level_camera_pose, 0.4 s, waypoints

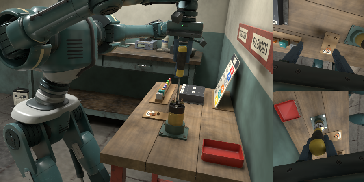R 159 146 864, 0 100 1, -96 0 28, 29. L 193 246 1084, -1 100 1, -26 1 -97, 78. Base. Camera 428, 2 30 96, 100 -6 0
R540537466500600501404500528029 L548561521499600501474501403078 B500500500

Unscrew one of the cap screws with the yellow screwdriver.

R540536466501600500468500595000 B501499500
